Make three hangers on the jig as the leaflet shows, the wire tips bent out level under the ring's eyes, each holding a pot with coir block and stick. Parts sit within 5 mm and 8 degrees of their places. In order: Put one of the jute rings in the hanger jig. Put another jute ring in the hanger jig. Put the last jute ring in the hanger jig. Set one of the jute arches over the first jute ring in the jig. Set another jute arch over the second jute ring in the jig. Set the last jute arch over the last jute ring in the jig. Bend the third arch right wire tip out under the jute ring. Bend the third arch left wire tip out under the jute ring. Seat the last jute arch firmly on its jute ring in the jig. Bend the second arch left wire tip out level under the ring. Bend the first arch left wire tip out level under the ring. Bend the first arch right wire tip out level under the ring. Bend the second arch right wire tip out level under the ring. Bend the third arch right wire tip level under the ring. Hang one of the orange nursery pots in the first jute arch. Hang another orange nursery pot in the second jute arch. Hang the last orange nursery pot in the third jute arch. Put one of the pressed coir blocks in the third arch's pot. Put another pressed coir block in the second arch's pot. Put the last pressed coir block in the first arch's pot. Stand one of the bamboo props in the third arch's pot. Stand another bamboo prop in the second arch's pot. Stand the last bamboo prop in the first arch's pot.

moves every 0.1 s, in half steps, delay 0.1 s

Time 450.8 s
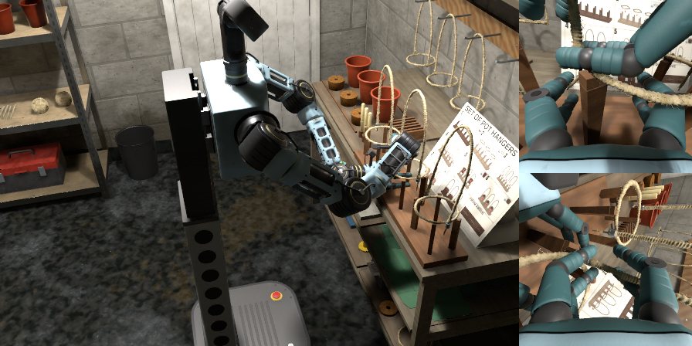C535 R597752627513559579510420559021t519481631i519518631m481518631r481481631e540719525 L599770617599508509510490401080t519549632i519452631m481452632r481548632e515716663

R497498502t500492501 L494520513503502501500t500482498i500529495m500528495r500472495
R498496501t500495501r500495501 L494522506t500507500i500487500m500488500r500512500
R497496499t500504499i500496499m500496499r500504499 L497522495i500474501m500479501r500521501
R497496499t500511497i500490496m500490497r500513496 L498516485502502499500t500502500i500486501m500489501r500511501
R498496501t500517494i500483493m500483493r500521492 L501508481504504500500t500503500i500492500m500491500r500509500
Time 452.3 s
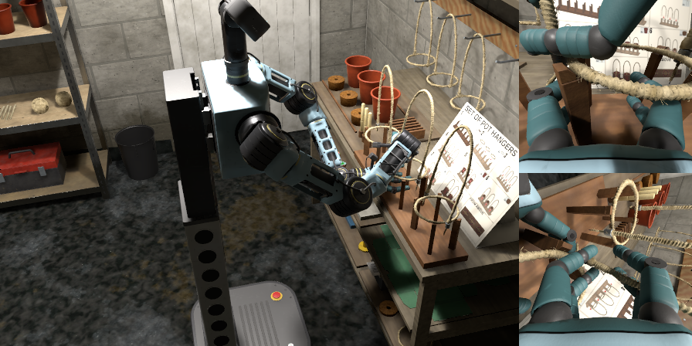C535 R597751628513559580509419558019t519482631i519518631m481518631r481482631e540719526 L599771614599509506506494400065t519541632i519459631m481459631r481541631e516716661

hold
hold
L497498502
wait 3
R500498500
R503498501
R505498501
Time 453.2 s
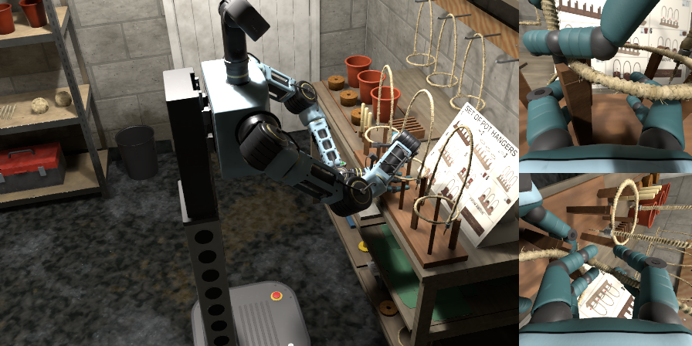C535 R598751628513559580509419558019t519482631i519518631m481518631r481482631e540719526 L599771614599509506506494400065t519541632i519459631m481459631r481541631e516716661

R505498501
R504498500
hold
R495498499
R490498499
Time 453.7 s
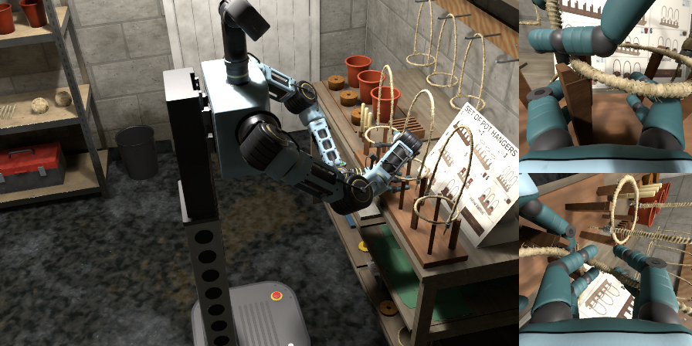C535 R599751628513559580509419558019t519482631i519518631m481518631r481482631e541718526 L599771614599509506506494400065t519541632i519459631m481459631r481541631e516716661

R490500499
hold
hold
hold
L497496499t500502499i500498500m500498500r500502500
R497500499 L498492501t500504499i500496500m500496500r500504500
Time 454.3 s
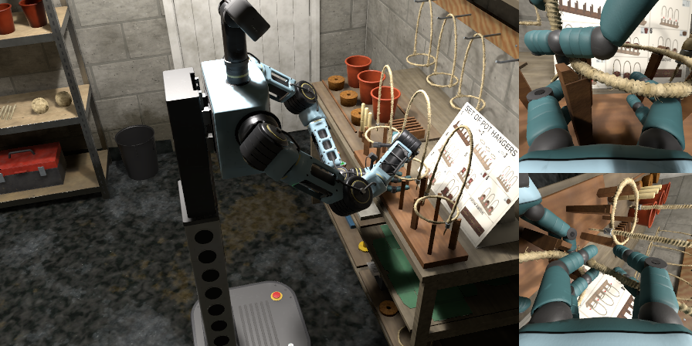C535 R598751628513559580509419558019t519482631i519518631m481518631r481482631e540719526 L599771614599509506506494400065t519541632i519459631m481459631r481541631e516716661

R496504498 L499492503
R498506497 L498492504499498498500t500504500i500495500m500495500r500505500
R498508497 L498494504
R498510497 L499494505500496500500t500505500i500494500m500495500r500505500
R497512495 Li500494500
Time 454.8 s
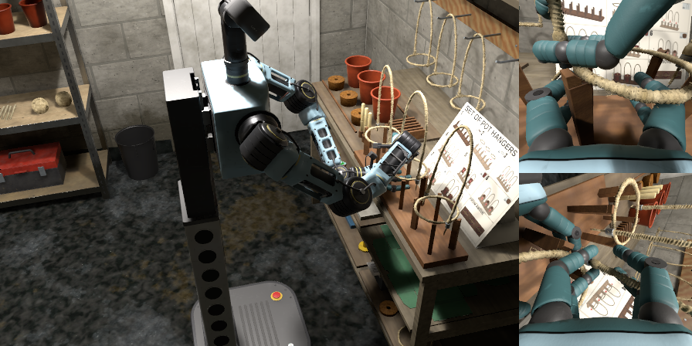C535 R598752627513559580509419558018t519484631i519518631m481518631r481484630e540719526 L599770614599508507507494400076t519547631i519455631m481453631r481547631e516716662

R499514494r500498501 L501494506t500504500i500492499m500496500r500504500
R499514494t500496501r500496501 L500494507503496501500i500492499
L501494509504496500500t499502500i500490499m500497500r500503500
R498514497t500493502r500494502 L500494512509498499500i500488499
R498514497t500491502r500493502 L500492512512500500500t500501500i500488498
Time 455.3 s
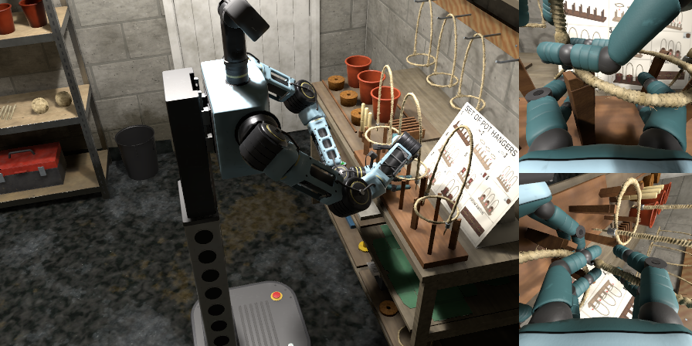C535 R598753627513559580509419558014t519487630i519518631m481518631r481486630e540719526 L599770615599509509509496401082t518551631i519453632m481449631r481551631e516716662

Rt500490502r500492502 Li500487498
Rt500488503r500490503 L502492511i500486497
Rt500487503r500489503 Li500485497
Rt500486503r500488503 Li500484496
Rt500485503r500487503 Li500483496
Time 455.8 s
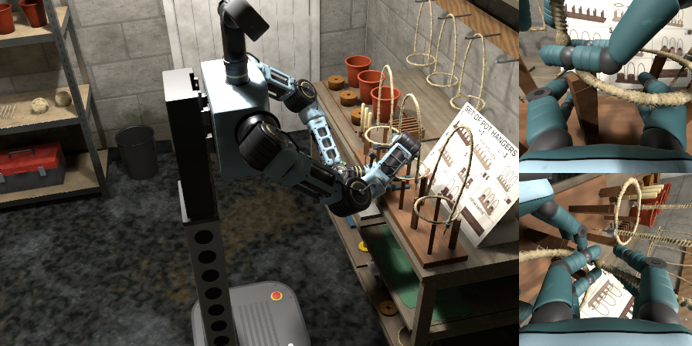C535 R598753627513559580509419558015t519487630i519518631m481518631r481486630e540719526 L599770616599509509509499400083t519552631i519453632m481448631r481552631e516715662

Rt499485503r500487503 Li500482496
Rt499484503r500486503 Li500482495
Rt500484503 Li500481495
Rt500484503r500486503 Li500481495
R499518494t500483503r500486503 L502494511i500480495
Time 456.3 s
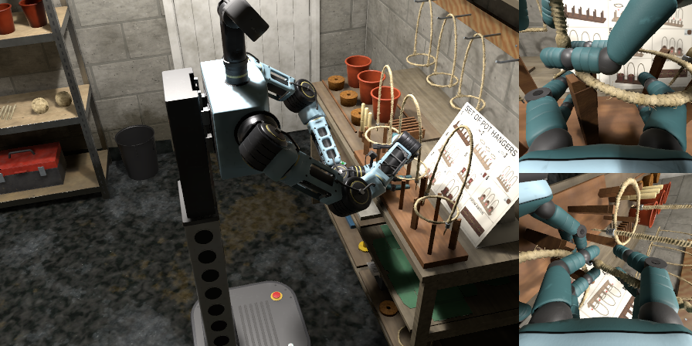C535 R598752627513559580510419558017t518485630i519518631m481518631r481484630e540719526 L599770616599509509509499400084t519552631i519451632m481448631r481552631e516715662

Rr500486503 L501492513504500500500i500481495
L500492516507500500500
R499520494t500483502r500486502 L500490516509500499500i500481494
L502490511510500501500
Rr500485502 L502492508510500501500
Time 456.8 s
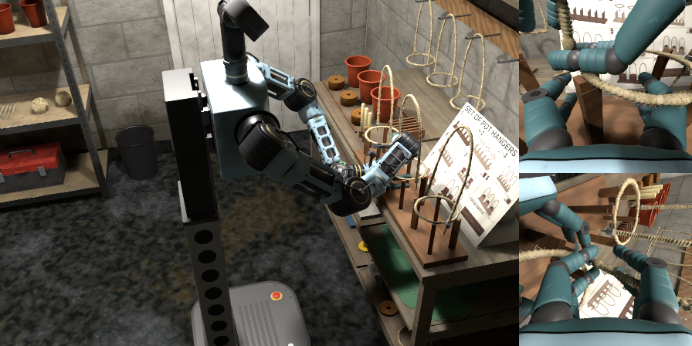C535 R598752627513559580510419558019t518483631i519518631m481518631r481482631e540719526 L599769617599509509509502400093t519552631i519442630m481448631r481552631e516715663

Rt500483502 L502494503i500489496
Rt500483503 L501494502i500494498
Li500506502
Rt500486502r500490502 Li500513504
Li500514504
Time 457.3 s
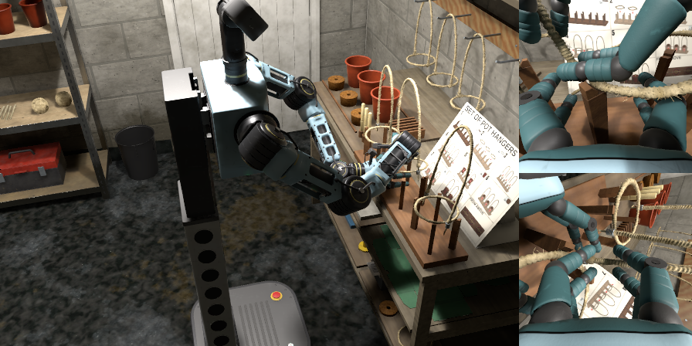C535 R598752627513559580510419558023t518479632i519518631m481518631r481479631e540719526 L599768618599509509509505401100t519552631i519435627m481448631r481552631e517714664

Rt500488501r500491502 Li500510503
Rt500489501
Rr500491502 L501500497
Rt500490501r500491502 L502500496
hold
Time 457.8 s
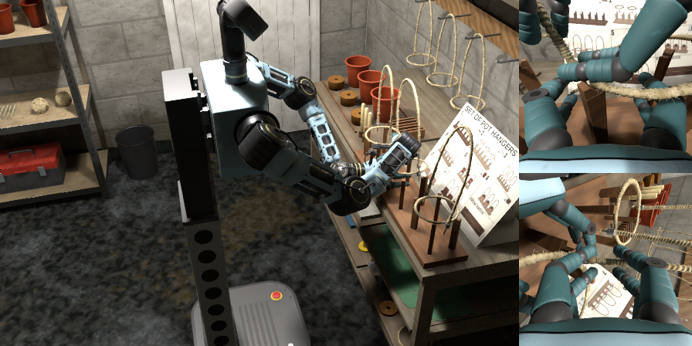C535 R598752627513559579509419559022t518480632i519518631m481518631r481480631e540719526 L599768618599509509509505401088t519552631i519448631m481448631r481552631e517714664

Rr500492502
Rt501490502
Rt501491502
Rr500492502
hold
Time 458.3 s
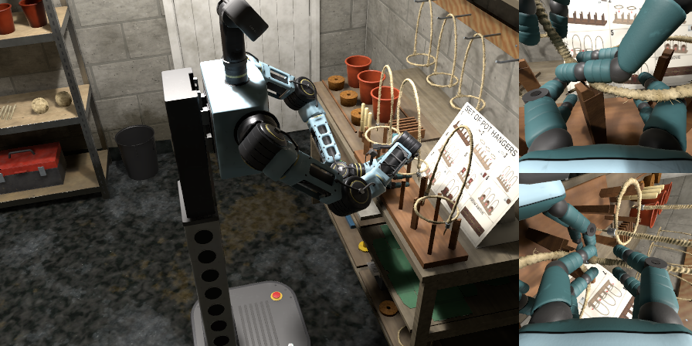C535 R598753627513559579509420559021t519481632i519518631m481518631r481481631e540719526 L599768617599509509509505401088t519552631i519448631m481448631r481552631e517714664

Rt500491501r500492502
hold
Rt500491501
Rt500491502
Rr500492502 L501502502
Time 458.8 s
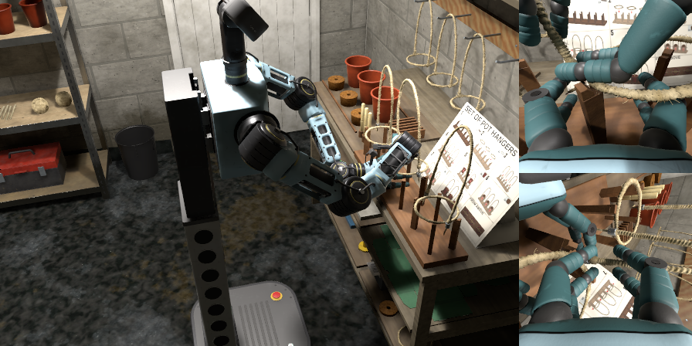C535 R598753627513559579509420559020t519482631i519518631m481518631r481482631e540719526 L599768617599509509509505401088t519552631i519448631m481448631r481552631e517714664

R499514498 L500502507
R499512498 L498502513
R497510499t500492501 L496502516497500499500
R498506501 L497504518
R498504501 L496506514495500499500
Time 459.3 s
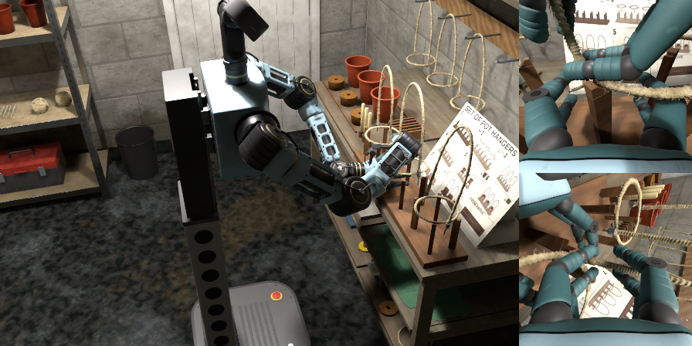C535 R598753627513559579510420559021t519480632i519518631m481518631r481481632e540719526 L599769620599509509509505400088t519552631i519448631m481448631r481552631e516714665

R498502501 L498508508493500500500
R498502501t500495501r500494501 L498508504
R498502501 L500508500493498500500
R497500499t500498500 L499508498
R497500499r500496500 L499508498495498499500
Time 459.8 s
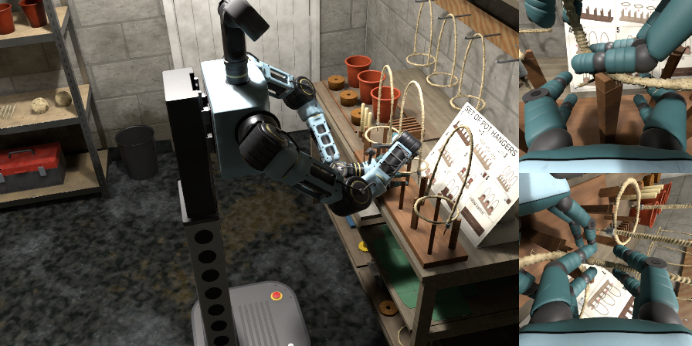C535 R598752627513559580509419558025t519477632i519518631m481518631r481479632e540719526 L599770621599509509509500400088t519552631i519448631m481448631r481552631e515715665

R497500499t501500500r500497500 L498506497495500499500
R498498501t500501500r500498500 L498504497
R497498502t500502500r500499500 L498504497497500499500
R497496502t500502500 L499504498497500499500
Rt500503499r500500501 L501502497
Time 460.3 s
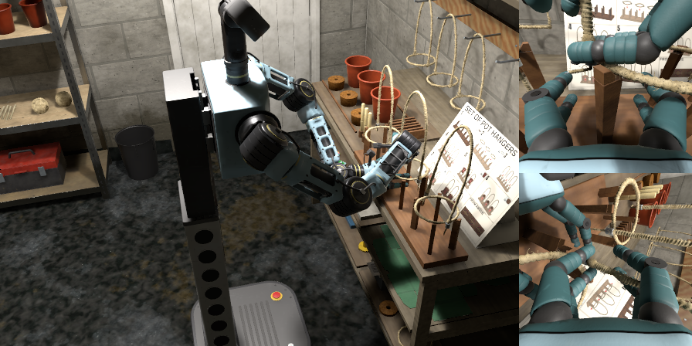C535 R598752627513559580509419558023t519479632i519518631m481518631r481479631e540719526 L599772620599508509509497400088t519552631i519448631m481448631r481552631e515716664

R498494501 L500502496
Rr500501500
Rt500501500r500502499
R497498499
Rr500502499
hold
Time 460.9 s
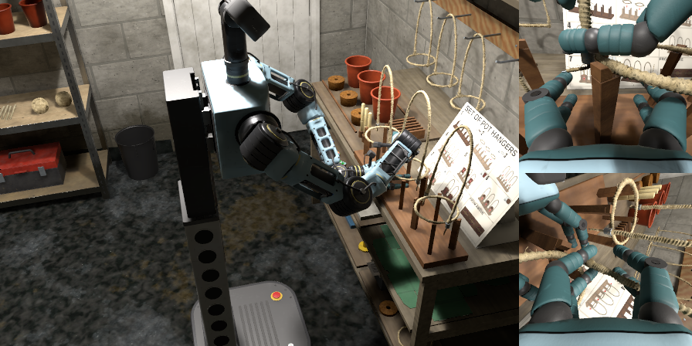C535 R598751628513559580509419558020t519482631i519518631m481518631r481481631e540719526 L599772620599508509509497400088t519552631i519448631m481448631r481552631e515716664

Rr500501500
hold
hold
L497498502
hold
L496498500
hold
L497498499
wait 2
L499498494498500501500
L501498486
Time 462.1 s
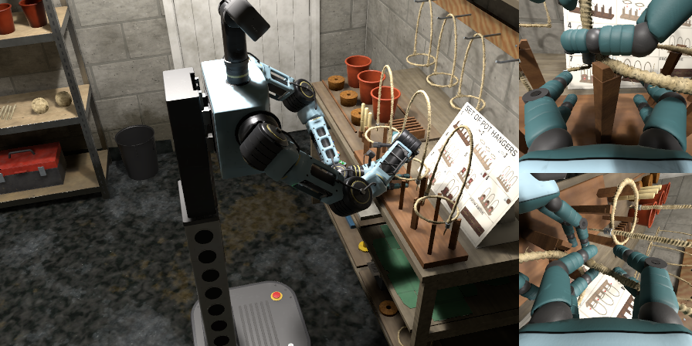C535 R598751628513559580509419558020t519482631i519518631m481518631r481482631e540719526 L599772620599508509509497400088t519552631i519448631m481448631r481552631e515716664

L502496480497500499500
L503496477497500499500
L502494480
L502492483
L499490491
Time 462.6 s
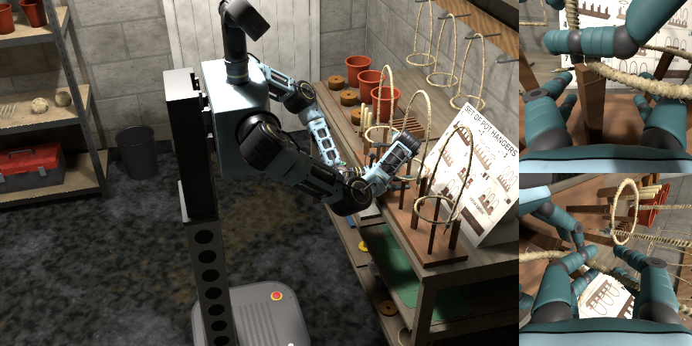C535 R598751628513559580509419558020t519482631i519518631m481518631r481482631e540719526 L599772617599509509509495401088t519552631i519448631m481448631r481552631e515717662

R497500499 L500488496502500499500
R497502499 L497490499504500500500
R497506499 L497490499507500500500
R497508499 L498492501510500501500
R498510497 L498492501512500500500
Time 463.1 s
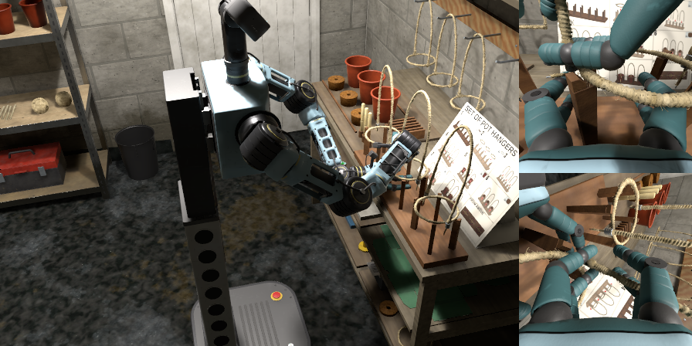C535 R598752628513559580509419558020t519482631i519518631m481518631r481482631e540719526 L599770616599509509509497400088t519552631i519448631m481448631r481552631e516716662

R498512497 L498494501512502500500
R498514497 L498492501512502500500
R499516498r500497501 L499490503513502502500
R497518499t500496501 L499490503513500502500
Rt500494502r500494502 L498490501
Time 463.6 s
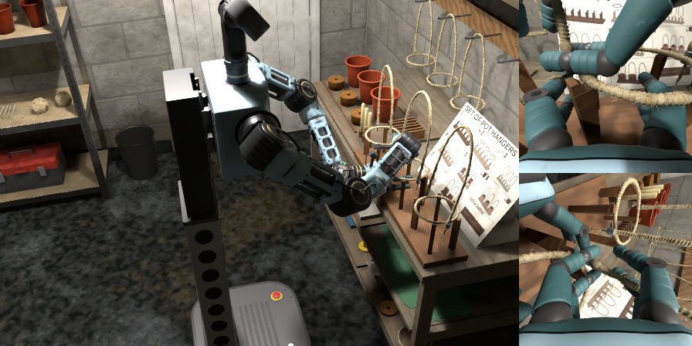C535 R598752627513559580509419558015t519486630i519518631m481518631r481486630e540719526 L599769616599508509509504400087t519552631i519448631m481448631r481552631e516715662

Rt499492502r500492502
Rt499490503r500490503
R496514498t500489503r500489503
Rt500488503r500488503 Li500498499
Rt500488502r500487503
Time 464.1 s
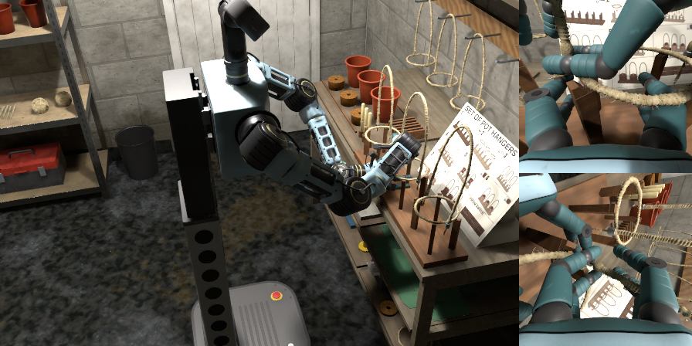C535 R598753627513559579509419559015t518487630i519518631m481518631r481487629e540719526 L599769616599508509509506401086t519552631i519449631m481448631r481552631e516715663

Rt500487502r500486503 Li500497499
Rt500487502r500486503
Rt500487502r500486503 Li500495499
hold
Rt500487502r500487503
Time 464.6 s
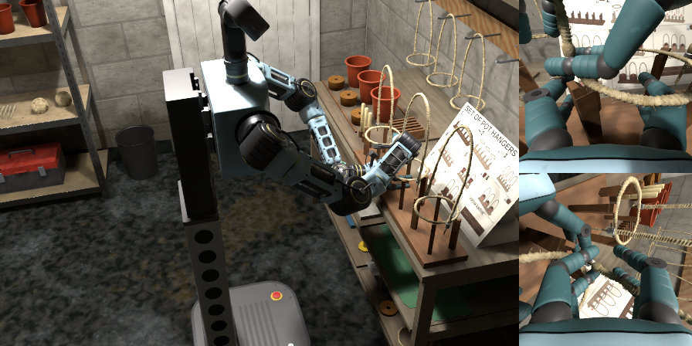C535 R598753627513559579509420559018t518484630i519518631m481518631r481484630e540719526 L599769616599508509509506401085t519552631i519450631m481448631r481552631e517715663

Rt500487503r500487503 L501494502507502500500i500494499
Rr500487503 L499492503510502501500
Rr500487503 L499492503513502502500i500493499
R495520496 L499490503
Rt501489502r500487503
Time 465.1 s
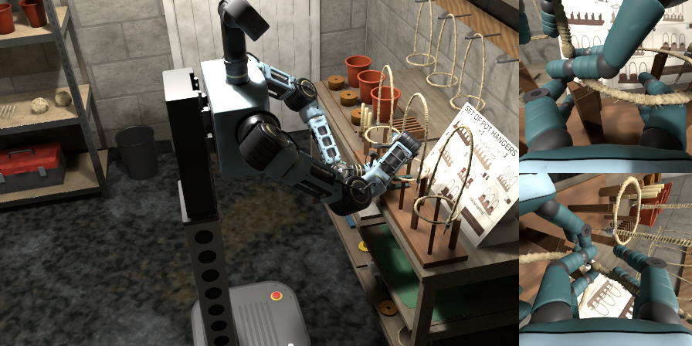C535 R598752627513559579510420559020t518481631i519518631m481518631r481483631e540719526 L599768616599508509508508401086t519552631i519449631m481448631r481552631e517714663

Li500493499
Rr500486503
R496520498
Li500493499
Rr500485503
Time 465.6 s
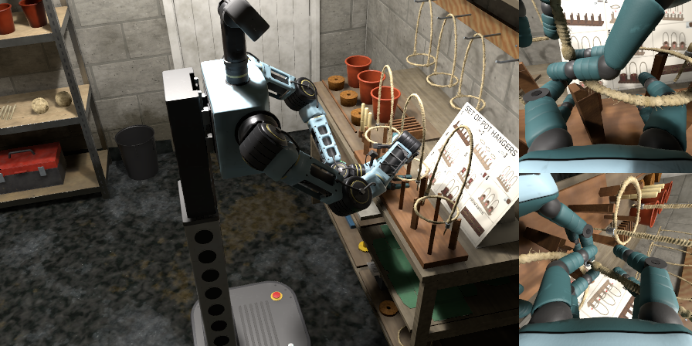C535 R598752627513559579509420559020t519482631i519518631m481518631r481483631e540719526 L599768616599508509508509401087t519552631i519449631m481448631r481552631e517714663

Rt500489501
L500494500
R496518498r500484503 L500496500505500501500
R495514499 L499496498501500502500i500493498
R495512499r500484503 L499498498498498501500
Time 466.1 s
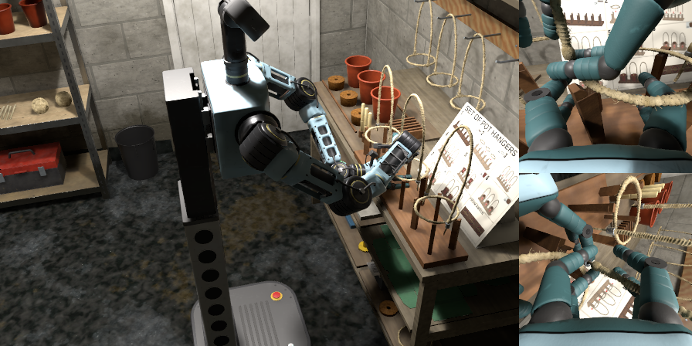C535 R598752627513560579510420559020t519482631i519518631m481518631r481483631e540719526 L599768616599508509508509401087t519552631i519448632m481448631r481552631e517714663

R495508499t499489502 L499500498496498500500
R496506498t499491502 L499502498496500500500
R496502498 L499502498493500500500
R496500498t500494501 L499504498493500500500
R496498498r500489501 L499508498491500501500
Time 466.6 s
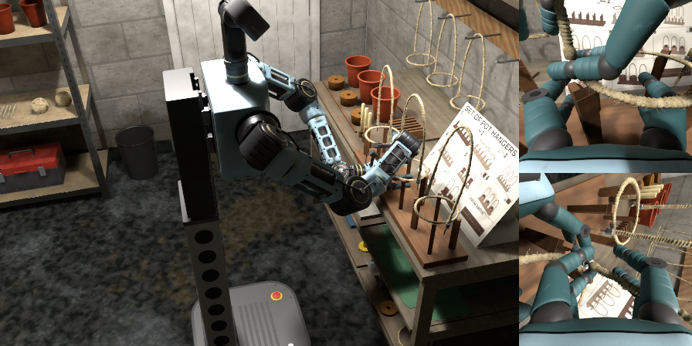C535 R598752628513559579509419559024t518477632i519518631m481518631r481479632e540719526 L599768616599508509509504400089t519552631i519446631m481448631r481552631e516715663

R496498498t500498500r500491501 L497510499i500498499
R496498498t501500500r500493501 L497512499494500501500i500502500
R498496497t500502499r500495500 L494512501i500505501
Rt500506499r500497500 L493512504
R499496498t500506499r500499500 L493510504i500504501
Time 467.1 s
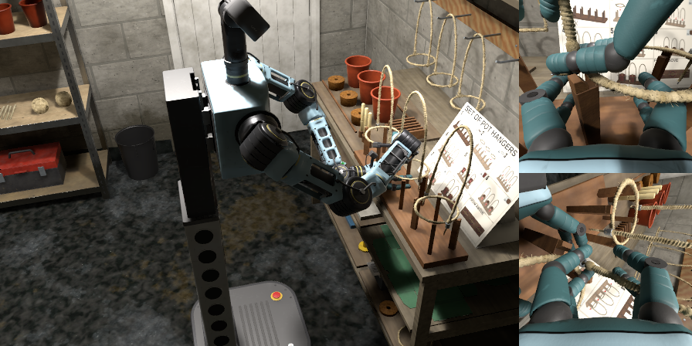C535 R598751628513559580509419558027t519475632i519518631m481518631r481475633e540719526 L599770616599508509509499400091t519552631i519444630m481448631r481552631e516716662

Rt500505499r500501500
Rr500502500
R497498499r500503500
Rr500505499
Rr500505499
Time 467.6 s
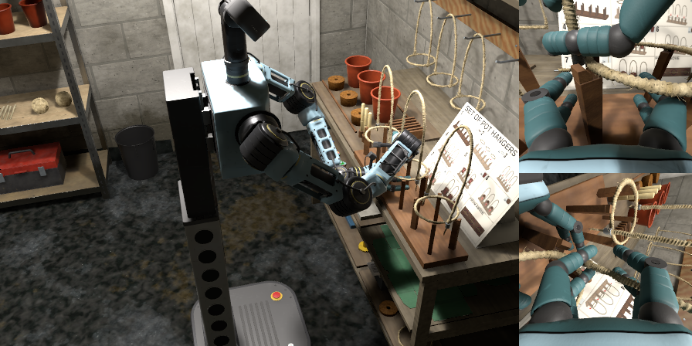C535 R598751627513559580509419558020t519482631i519518631m481518631r481477632e540719526 L599771617599509509509498400088t519552631i519448631m481448631r481552631e515717662

hold
hold
hold
hold
hold
